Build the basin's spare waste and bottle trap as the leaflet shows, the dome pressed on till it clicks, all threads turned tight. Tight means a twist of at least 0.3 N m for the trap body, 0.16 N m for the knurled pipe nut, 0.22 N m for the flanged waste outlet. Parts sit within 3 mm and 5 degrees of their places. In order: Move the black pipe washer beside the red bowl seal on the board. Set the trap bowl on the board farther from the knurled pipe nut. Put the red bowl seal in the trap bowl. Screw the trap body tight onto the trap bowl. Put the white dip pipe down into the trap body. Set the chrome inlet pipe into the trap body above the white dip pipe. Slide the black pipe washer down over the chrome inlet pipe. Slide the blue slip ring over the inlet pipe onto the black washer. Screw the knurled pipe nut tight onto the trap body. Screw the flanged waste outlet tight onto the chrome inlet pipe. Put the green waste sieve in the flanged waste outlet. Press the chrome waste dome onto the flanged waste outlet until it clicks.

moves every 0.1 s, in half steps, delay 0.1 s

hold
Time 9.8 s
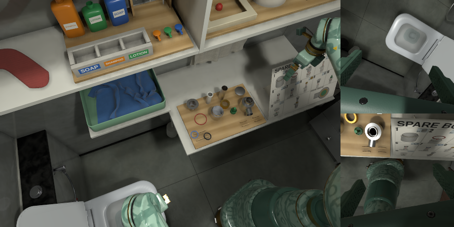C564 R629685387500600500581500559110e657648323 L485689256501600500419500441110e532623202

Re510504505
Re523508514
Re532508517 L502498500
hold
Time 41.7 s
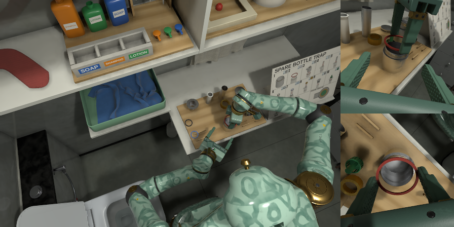C564 R575749361500600500475500403065e645694342 L563747343556524579582500442084e465741273

R502512498
R500516500
R500516500
R500516498
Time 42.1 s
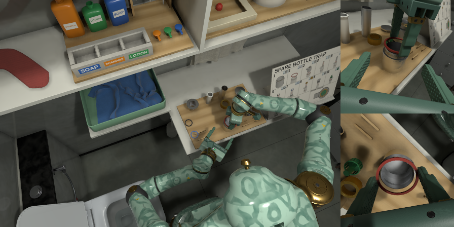C564 R576752361500600500475500403065e645696342 L563747343556524579582500442084e465741273

R500514498
R500512500
R500510500
hold
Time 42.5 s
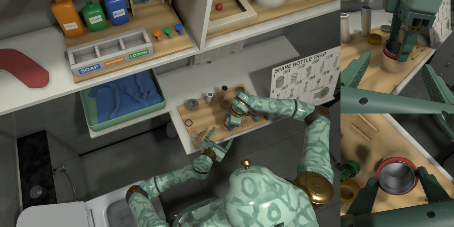C564 R576755361500600500475500403065e645697342 L563747343556524579582500442084e465741273

hold
hold
R500498498500500500514
hold
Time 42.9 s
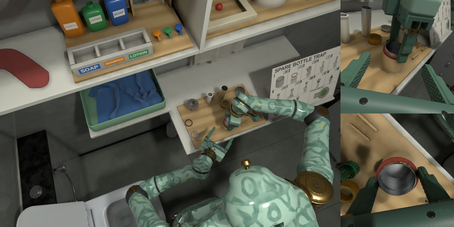C564 R576755361500600500475500403067e645697342 L563747343556524579582500442084e465741273

hold
hold
R504486502500498500500
R509460509500492500500
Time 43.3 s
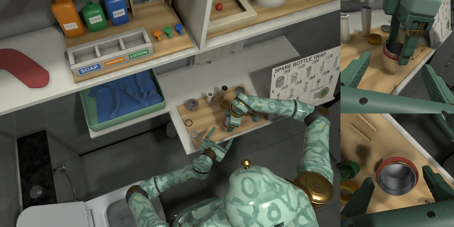C564 R576754361500600500475500403079e645697342 L563747343556524579582500442084e465741273

R524450524500482500500
R543462548500474500500
R560476566500470500474
R567484573500468500500
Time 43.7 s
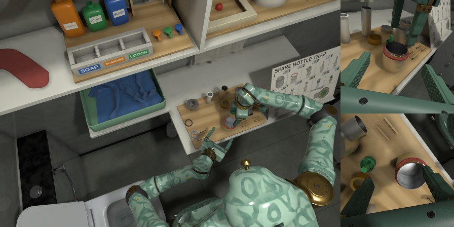C564 R584746370500600500492500400064e650691340 L563747343556524579582500442084e465741273

R567488571500468498500
R564490569500470498500
R558492562500474500500
R549496551502478500500
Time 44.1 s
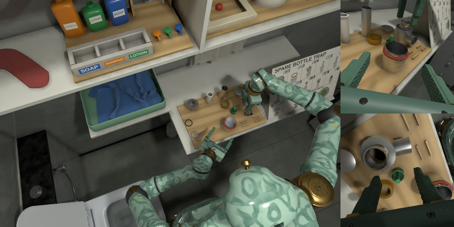C564 R598744385500600499514499401053e653687338 L563747343556524579582500442084e465741273

R533498533502484500500
R513498515
hold
hold
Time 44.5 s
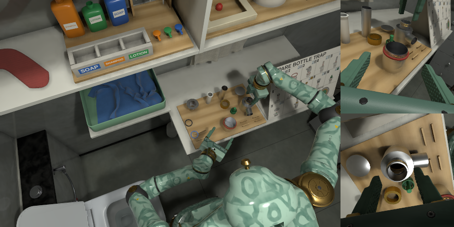C564 R602744390499600500521500402053e653687338 L563747343556524579582500442084e465741273

hold
hold
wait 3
R500520498
R500538498500500498500
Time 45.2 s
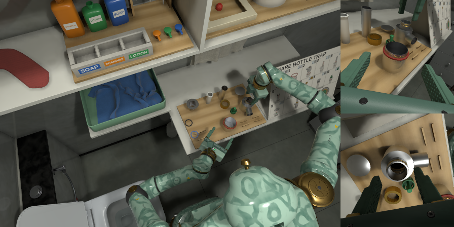C564 R602745390499600500521500402053e653687338 L563747343556524579582500442084e465741273

R500540498
R500530500
R502518498
hold
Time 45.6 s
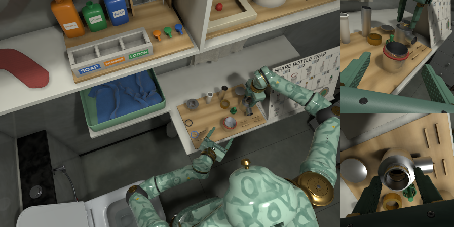C564 R602752390500600500521500402053e652690339 L563747343556524579582500442084e465741273

hold
R500498500500500500460
R500498500500500500460
R498498498500500500460
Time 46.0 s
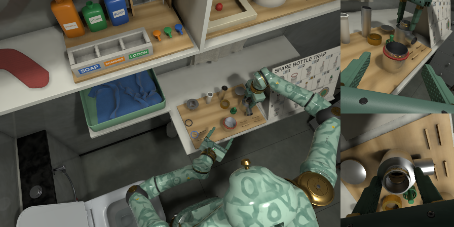C564 R602753390500600500521500402039e653690338 L563747343556524579582500442084e465741273

R500498498500500500490
R498494498500498500490 L502500500
R498468496500492500490 L509514511
R495438493500482500500 L516530522
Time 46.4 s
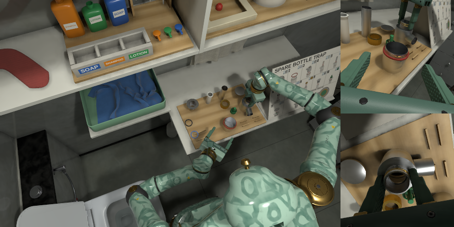C564 R602751389501600500524500403039e653689338 L564748345556524579582500442084e466741274

R484424482500472500500 L521538528
R469428467500464500500 L525542531
R456442453500462500500 L527540535
R449458445500460500500 L529536537
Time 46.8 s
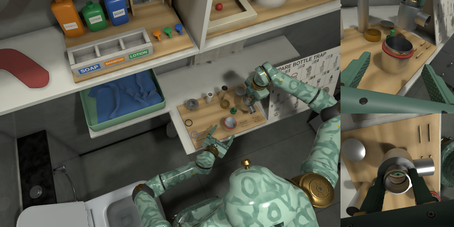C564 R596737383500600500546500411039e653683338 L569757352556524579582500442084e474743275

R446470440500460500500 L530526541
R444476438498462500500 L530516541
R442486438498462500500 L527506535
R442498438500462500500 L520502526500500502460
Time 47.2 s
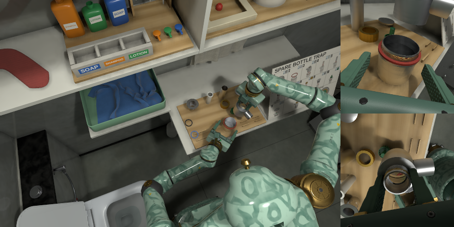C564 R584732371501600500570500428039e650680340 L576761360556524579582500442084e482743280

R449508443500464502500 L511498515500500502460
R459514452498462502500 L504498504500500500460
R474510473498438500500 L500500500500500500490
R491502491500410500500 L500498498500500500490
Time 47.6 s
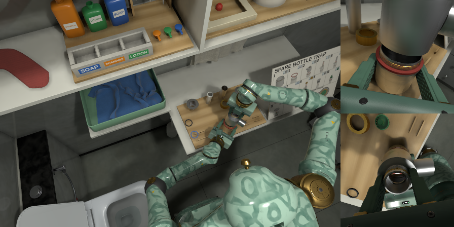C564 R576735361500600500590500456039e645680343 L577761362556524579581500442062e484742281

R500498498500396500500 L500498498500500500490
R502496498500400500500
R500496498500438498500
R500496500500478498500
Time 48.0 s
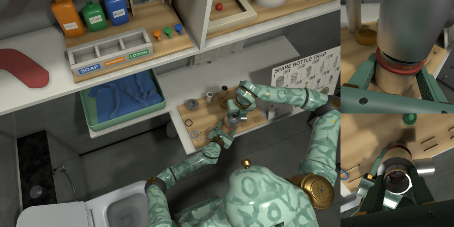C564 R576735361500600500598500520039e645677342 L577761362556524579581500442062e484742281

hold
hold
hold
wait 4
R500506498502500502500
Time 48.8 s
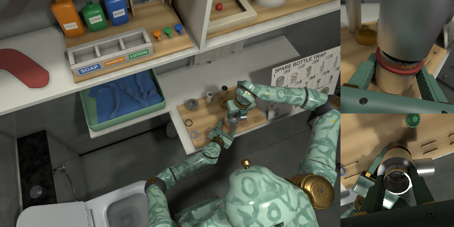C564 R576735361500600500598500521039e645677342 L577761362556524579581500442062e484742281

R502512498
R502516498
R502514500
R500508500
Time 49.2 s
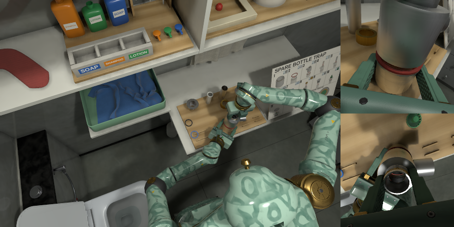C564 R576738361500600500598500521039e646679342 L577761362556524579582500442062e484742281

L500498498
hold
hold
R500502498500544500500
R500504500500590502500
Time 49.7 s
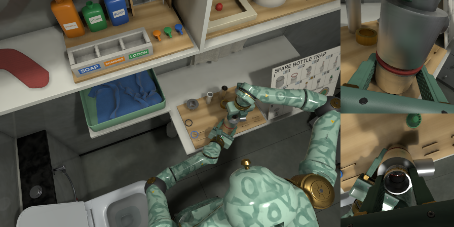C564 R576738361500600500600500509039e646680342 L577761362556524579581500442062e484742281

R500504500500610502500e502528500
R498504498500610502500
R498504498500610502500
R498504498500612502500
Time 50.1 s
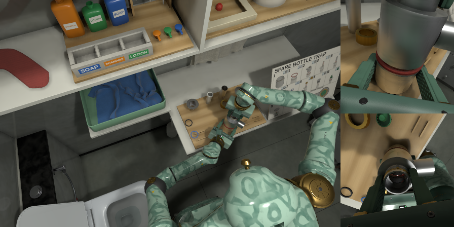C564 R576738361500600500576500435039e646684343 L577761362556524579581500442062e484742281

R498504500500612502500
R498504500500612502500
R500504498500612502500
R500504498500610502500
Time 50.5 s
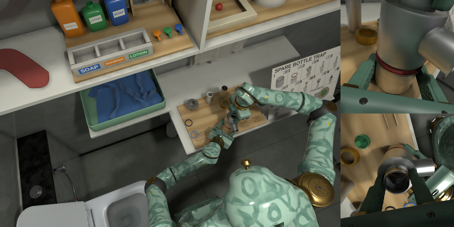C564 R576738361500600500504500400039e645688342 L577761362556525579581500442062e484742281

R498504498500610500500
R498502498500612500500
R498504498500612502500
R500504498500612502500
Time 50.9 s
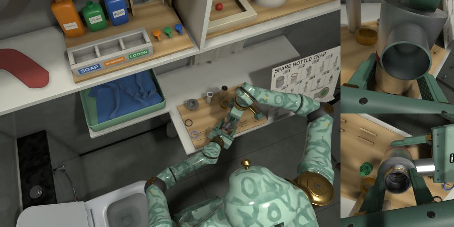C564 R576738361500600500430500429039e645692342 L577761362556525579581500442062e484742281

R498502498500610502500e496534498
R498502498498612502500
R498502498498612502500
R498502498500612502500e498518498
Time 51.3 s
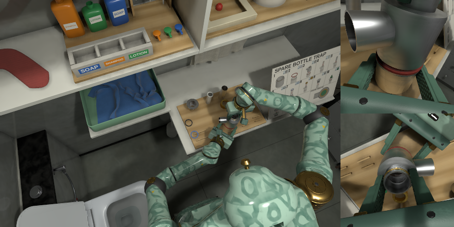C564 R576738361500600500400500502039e644698342 L577761362556525579581500442062e484742281

R498502498500610502500
R498502500500610502500e500508498
R498502500500612502500e502500498
R498502498500612502500e504500498
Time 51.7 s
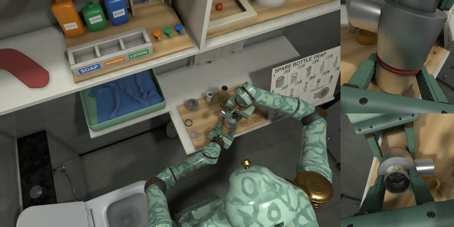C564 R576738361500600500433500574039e644699342 L577761362556525579581500442062e484742281

R498502498500610502500e502504498
R498502500500610502500e500504500
R498502500500610500500e500502500
R498502500500604500500e500504500
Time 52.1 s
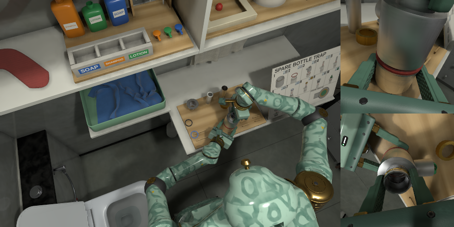C564 R576738361500600500508500600039e644699342 L577761362556525579582500442062e484742281

R498502498500566500500
R498502498500524502500
hold
hold
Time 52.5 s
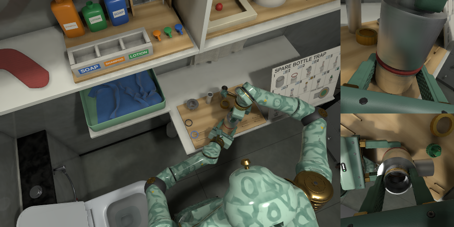C564 R576739361500600500537500593039e644700342 L577761362556525579581500442062e484742281

R498504500500454500510
R498504500500408500500
R500504498500388500500
R500500498500386500500
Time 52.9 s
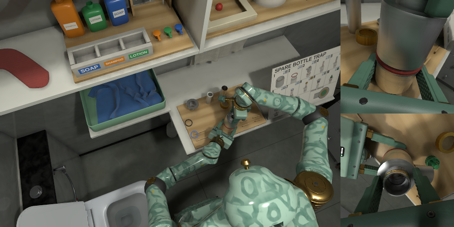C564 R576739361500600500484500599049e644697342 L577761362556525579581500442062e484742281

R500498498500388500500
R500498498500388500500
R502498498500388500500
R500498498502388500500
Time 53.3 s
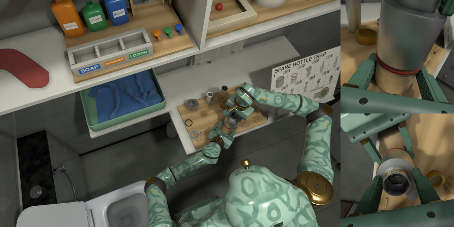C564 R576739361500600499416500555049e645691342 L577761362556525579581500442062e484742282

R500498498502388500500
R500498500500388500500
R500498500500388500500
R500498498500388500500
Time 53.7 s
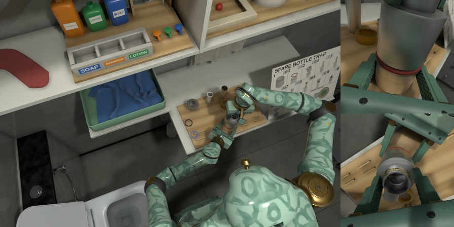C564 R576739361500600500403500475049e645687343 L577761362556525579581500442062e484742281

R502498498500388498500
R500498500502388500500
R500498500500386500500
R500498498500388500500
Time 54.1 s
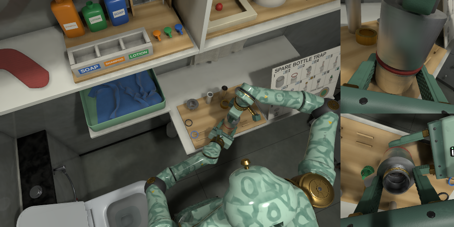C564 R576739361500600500454500411049e646683343 L577761362556525579581500442062e484742282

R500498498500388500500
R500498498500388500500
R500498500500388500500
R500498500500388500500
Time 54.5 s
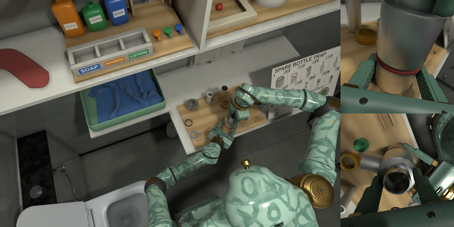C564 R576739361500600500534500406049e645679342 L577761362556525579581500442062e484742282

R500498500502388498500
R500498498502388498500
R500498498500386500500
R500498498500402500460
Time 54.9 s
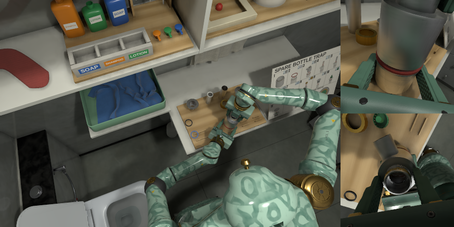C564 R576739361500600501593501463049e645676342 L577761362556525579581500442062e484742281

R500498500500480500460
R500498500500564500461
R500498500500606500500
R500500498500614500500
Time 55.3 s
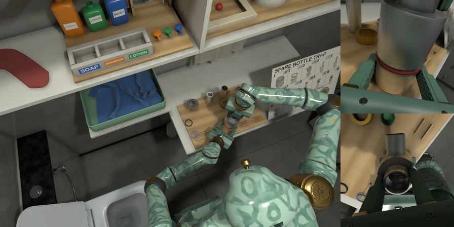C564 R576739361500600501581500442039e645677342 L577761362556525579581500442062e484742282

R500500498500614502500
R500498498500612502500
R498498500500612502500
R498498500500612502500
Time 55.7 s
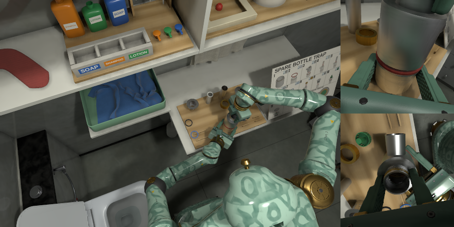C564 R576739361500600500511500401039e645680343 L577761362556525579581500442062e484742282

R498498498500612502500
R500498498500612502500
R500498498500612502500
R500498498500612502500
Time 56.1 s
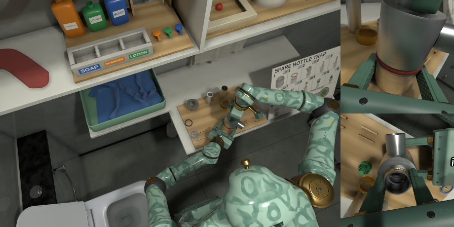C564 R576739361501600500434500425039e645684343 L577761362556525579581500442062e484742282

R498498498500612502500
R498498498500612502500
R498498498500612502500
R498498500500612502500
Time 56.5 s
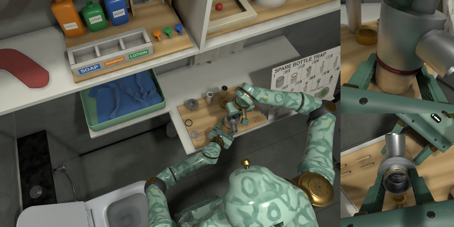C564 R576739361501600500400501498039e645688343 L577761362556524579581500442062e484742281

R498498500500612502500
R498498498502612502500
R498498498502614502500
R498498498502612502500
